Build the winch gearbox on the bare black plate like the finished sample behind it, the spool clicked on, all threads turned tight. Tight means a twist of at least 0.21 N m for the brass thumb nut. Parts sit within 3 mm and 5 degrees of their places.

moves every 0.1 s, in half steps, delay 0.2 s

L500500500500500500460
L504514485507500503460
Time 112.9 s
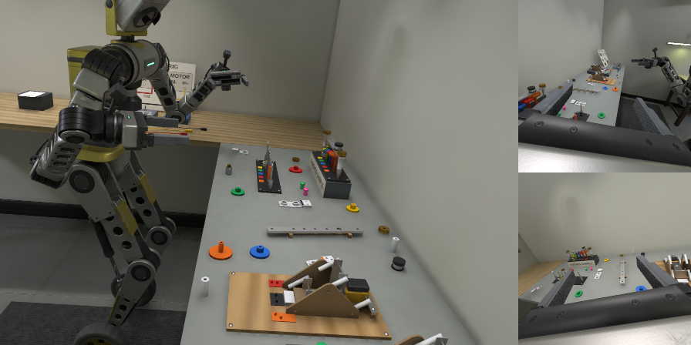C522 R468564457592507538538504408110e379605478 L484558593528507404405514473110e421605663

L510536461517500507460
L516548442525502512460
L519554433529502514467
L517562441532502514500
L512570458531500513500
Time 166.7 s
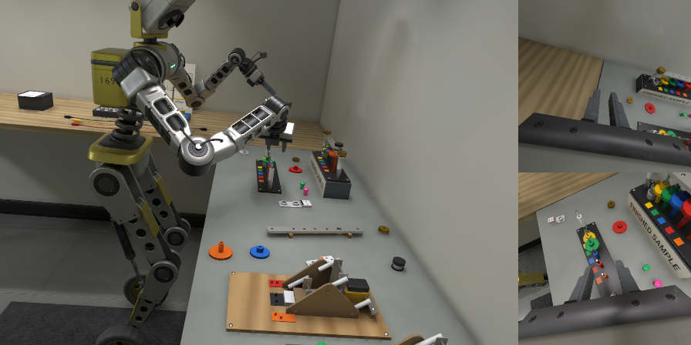C522 R530602555514576563598500479041e472586476 L527573661578562505507500400017e437590681

R519500401500536500500
R519500401500536500500
R517502402500536500500
R508500407500536500500
R497500409500536500500e445480460
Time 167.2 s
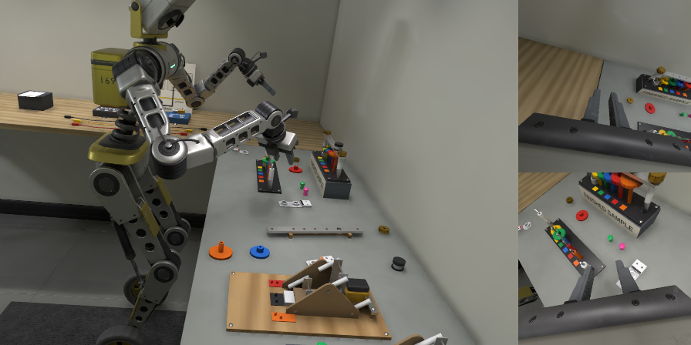C522 R535602528534577554584500446041e459582461 L527573661578562505507500400017e437590680

R485502406500536500500
R471504403500536500500
R462510404500536500500
R463518409498534501500e427404451
R470524419498532501500e451362459
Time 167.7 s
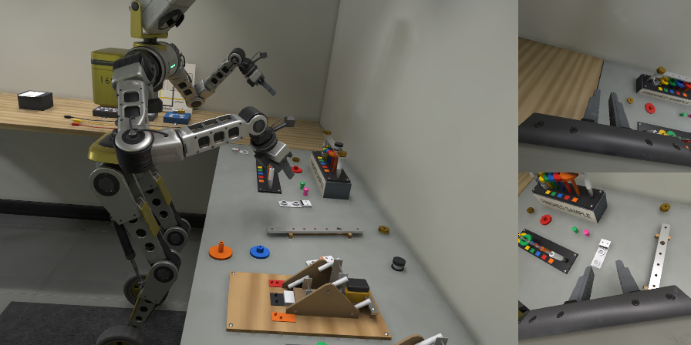C522 R533602501551576539561500421041e441574448 L527573661578562505507500400017e437590680

R474528425500532500500e484330477
R473532424500534500500e503346498
R472534415500534500500e500398507
R472538408500536500500
R470540406500538500500
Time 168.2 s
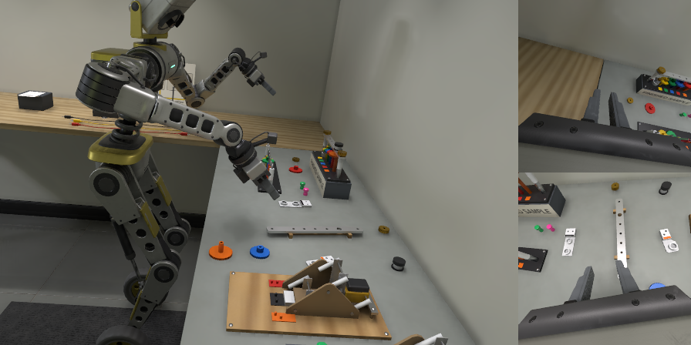C522 R524609479561577521533500405041e431537440 L527573661578562505507500400017e437590681

R469538411500536500500
R472538415500534500500
R477532433500528500500
R486520459500518500500
R493508480500510500500
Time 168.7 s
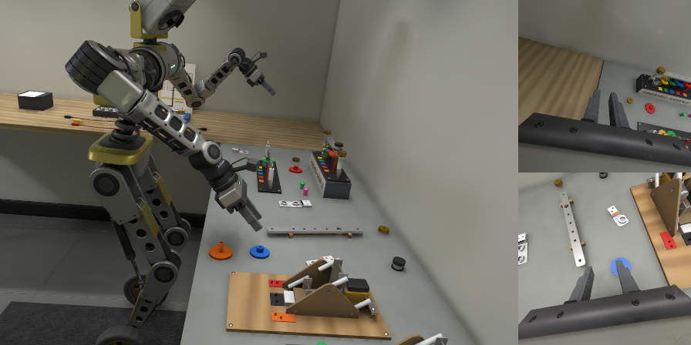C522 R516619454565576500500500400041e427532440 L527573661578562505507500400017e437590681

hold
R499502498
hold
hold
R516516501500500503488
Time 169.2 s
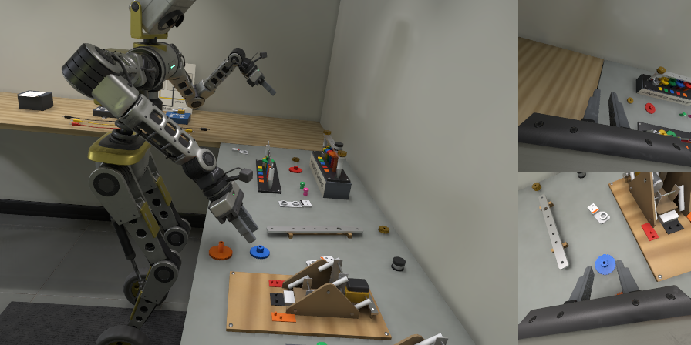C522 R514622448565576494491500400041e425533440 L527573661578562505507500400017e437590681

R530530501
R527532500
R517524500
R511522502
R510520500
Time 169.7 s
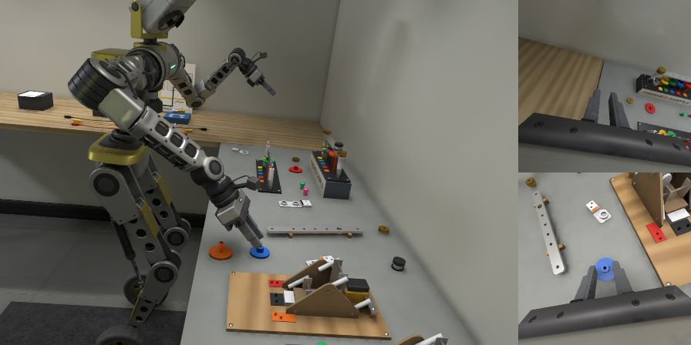C522 R519627448563577494491500400029e428540439 L527573661578562506507500400017e437590681

R506512498
hold
hold
R500500500500500500471
hold
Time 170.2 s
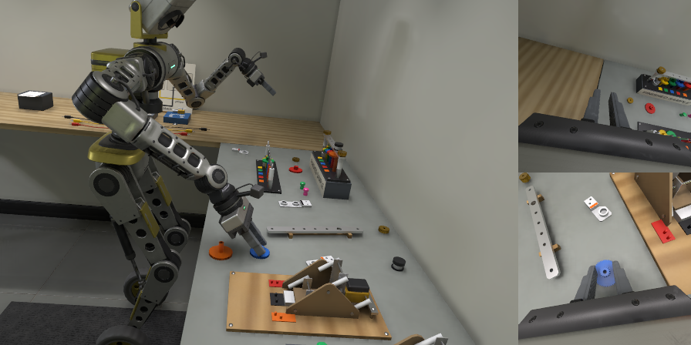C522 R521631448564577494491500400029e429546439 L527573661578562505507500400017e437590681

hold
hold
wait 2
R500474503
R500448510500498500500
R503440542500486500500
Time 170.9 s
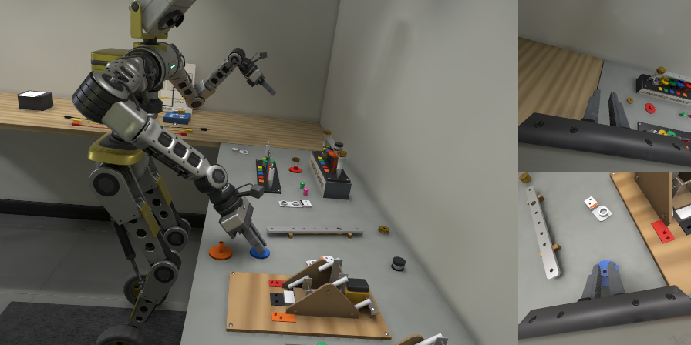C522 R521631448563577494491500400014e429546439 L527573661578562506507500400017e437590681

R506446574500474500500
R507448590500468500500
R506448596500466500500
R505448601500466500500
R505450601502464499500
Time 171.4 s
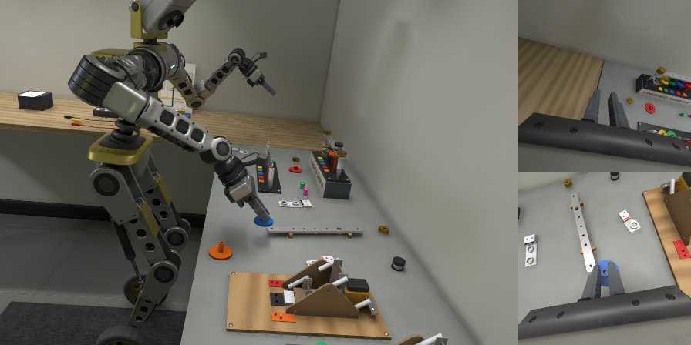C522 R522615465563577506511499401014e428538440 L527573661578562506507500400017e437590681

R506454599502464499500
R504458600500464500500
R507466603500466500500
R506476606500468500500
R504488607500468500500
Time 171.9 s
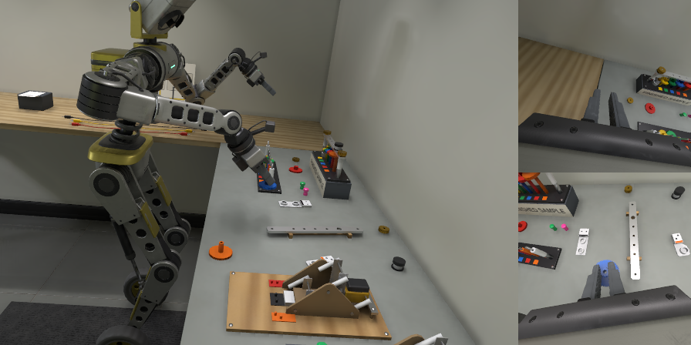C522 R523602492558577527543499410014e430545440 L527573661578562506507500400017e437590681

R506496609500466500500
R505500611500466500500
R505502611502468499500
R504504610502468499500
R503504605500468500500
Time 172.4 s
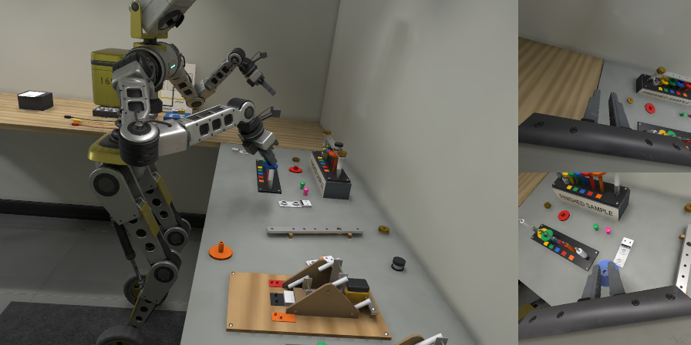C522 R524600523546577544569499428014e446571448 L527573661578562506507500400017e437590681

R503506605500466500500
R503508608500466500500
R501508609500466500500
R501508609500466500500
R502508604500468500500
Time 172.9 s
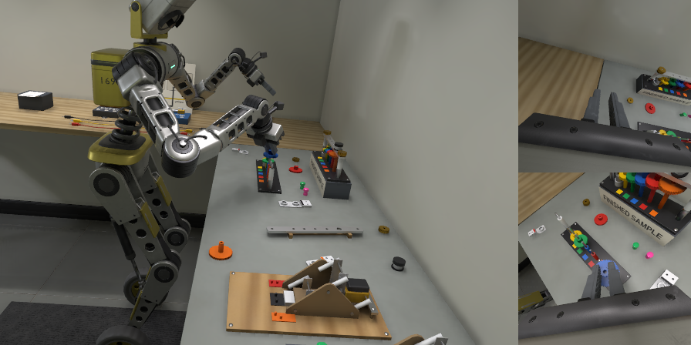C522 R525602553530577556588499453014e465582466 L527573661578562506507500400017e437590681

R504510595502470499500
R502516565502480499500
R499522533501490502500
R500516510
R500506503
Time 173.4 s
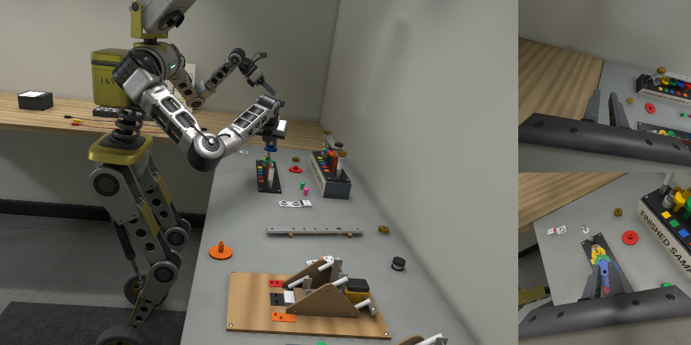C522 R526606576515577562597500477014e478585485 L527573661578562506507500400017e437590681

hold
hold
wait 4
R502506499
R502514499
R500516500
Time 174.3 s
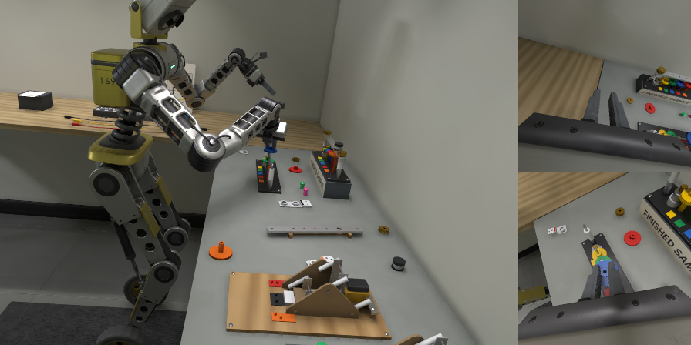C522 R525607577514577562598500478014e478586487 L527573661578562505507500400017e437590681

R500518500
R500530500
R499540498
R500536500
R502528499
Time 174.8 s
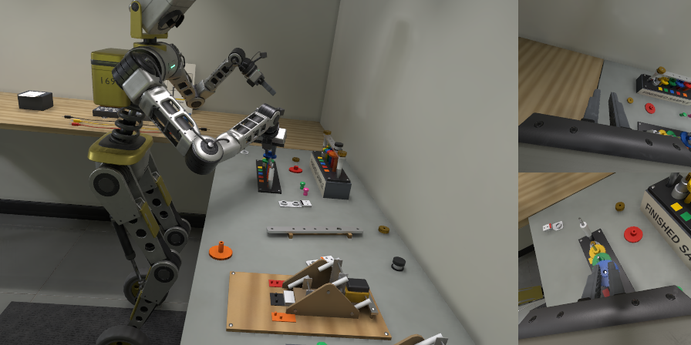C522 R525613577514577562598500478014e477588486 L527573661578562505507500400017e437590681

R500514500
hold
hold
R500500500500500500510
R500500500500500500506
hold
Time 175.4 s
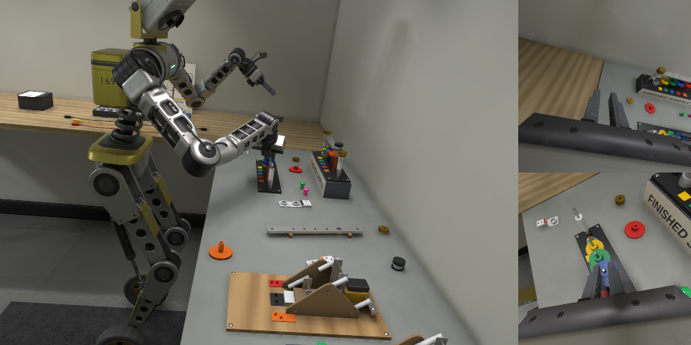C522 R526618577514577562598500478014e475590487 L527573661578562505507500400017e437590681

hold
hold
hold
R497480482500500500521
R494460467
R498452470500502500500
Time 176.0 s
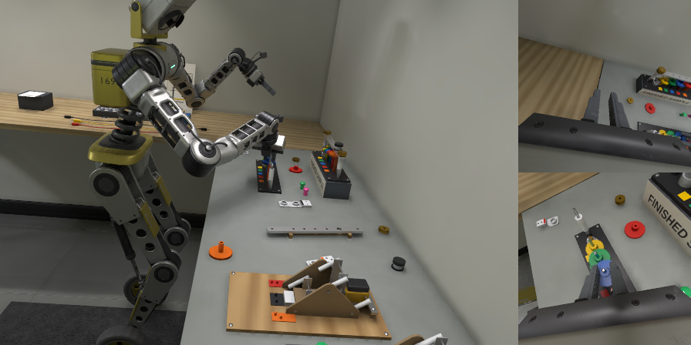C522 R525618577514577562598500478022e475590487 L527573661578562505507500400017e437590681

R510458483502506499500
R537476518503514498500
R563494551504524499500
R573506566506526498500
R572518564506526498500
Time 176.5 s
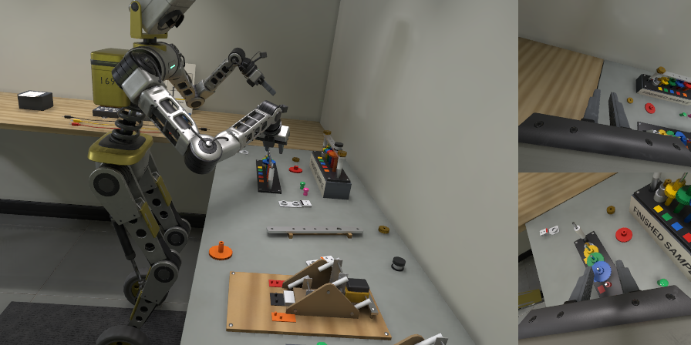C522 R530608575520576562595500470041e477586484 L527573661578562506507500400017e437590681

R566540556507528495500
R555562547507530495500
R540558533505524497500
R528540522503516498500
R514522512
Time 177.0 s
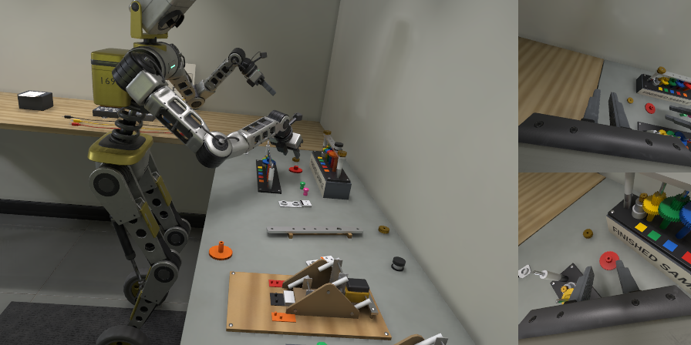C522 R548618590537572559585501447041e481589502 L527573661578562506507500400017e437590681

hold
hold
hold
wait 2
R508518511500502500488
R516532523
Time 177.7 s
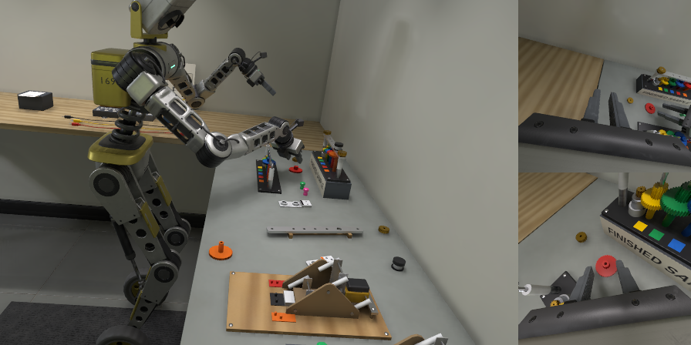C522 R551622592540571558582500443041e481590507 L527573661578562505507500400017e437590681

R516532523
R510524515
R507522510
R506520508
hold
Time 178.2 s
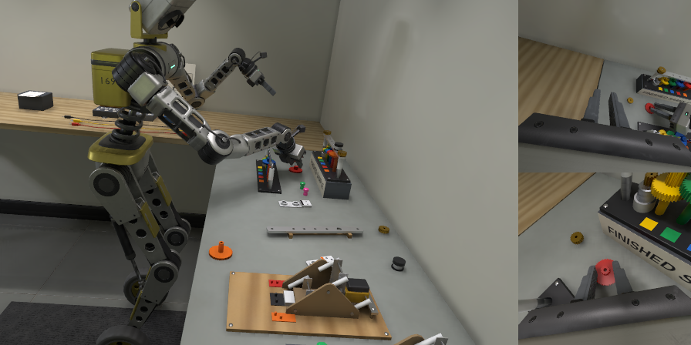C522 R554629597541571558582500442029e481591513 L527573661578562506507500400017e437590681

hold
R500500500
R500502500499500498471
R500500500
hold
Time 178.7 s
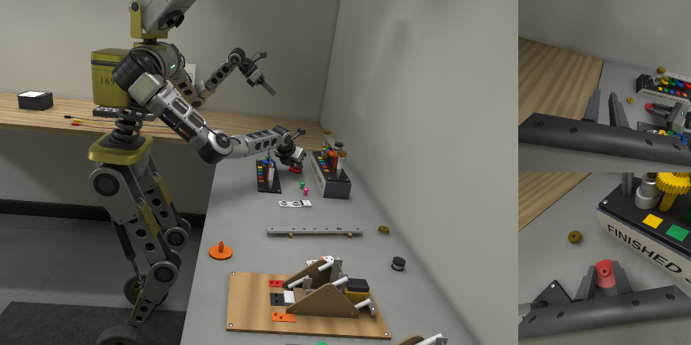C522 R554631598541571558582500442029e481591515 L527573661578562505507500400017e437590681

hold
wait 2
R499474498
R494448495500498500500
R477440475501494502500e500498461
R457442457501488502500
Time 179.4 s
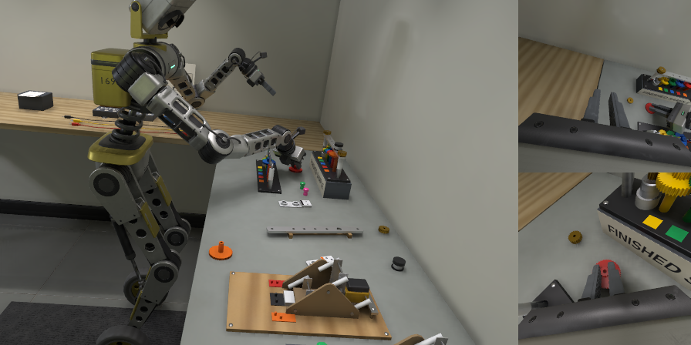C522 R554629598541571558582499442014e481590514 L527573661578562505507500400017e437590681

R443448440500484500500
R437452434500482500500
R437446439500482500500
R441438444501482502500
R440456439500482503500
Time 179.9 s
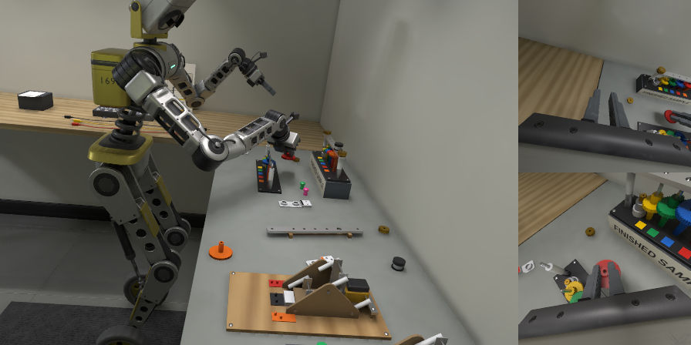C522 R542614585535570562587499451014e479590496 L527573661578562505507500400017e437590681

R439480438500482500500
R453506455500488500500
R476518476
R491516491501498502500
hold
